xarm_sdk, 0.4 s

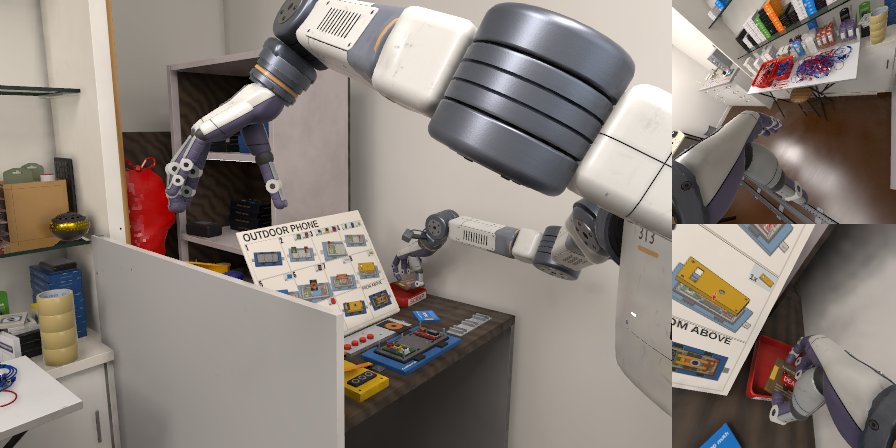R 286 -874 873, 7 -4 -100, 52 -85 7, 31, tips 15 15 112, 16 78 112, 7 45 62, -10 43 56, -22 42 51. L 618 -93 1225, 0 0 -100, -100 0 0, 96, tips 15 12 123, 21 -106 124, 4 -106 125, -13 -107 122, -28 -104 102. Base. Camera 498 531 1311, -1 -98 -18, -100 1 -1
right.set_servo_cartesian([285.6, -873.7, 872.9, 176.2, -2.4, 31.4])
right.set_gripper_position(275)
right.move_thumb(15.2, 15.4, 111.7)
right.move_index(15.9, 77.8, 112.1)
right.move_middle(6.5, 45.1, 62.3)
right.move_ring(-9.9, 42.9, 55.9)
right.move_little(-21.9, 41.6, 51.0)
left.set_servo_cartesian([618.0, -93.4, 1225.2, -179.9, 0.0, -90.0])
left.set_gripper_position(850)
left.move_thumb(15.0, 12.0, 123.1)
left.move_index(21.1, -105.6, 124.2)
left.move_middle(4.0, -106.2, 125.3)
left.move_ring(-12.6, -106.9, 121.5)
left.move_little(-28.2, -104.4, 102.2)
base.move(0.0, 0.0, 0.0)

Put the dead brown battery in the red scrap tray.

right.set_servo_cartesian([309.4, -914.1, 863.6, 175.3, -2.2, 29.5])
right.set_gripper_position(143)
right.move_thumb(15.5, 22.8, 111.1)
right.move_index(16.5, 70.4, 110.3)
right.move_ring(-10.2, 42.3, 56.1)
right.move_little(-21.5, 41.6, 51.1)
left.set_servo_cartesian([618.0, -93.0, 1225.1, -180.0, 0.0, -90.0])
base.move(0.1, 0.2, 0.0)
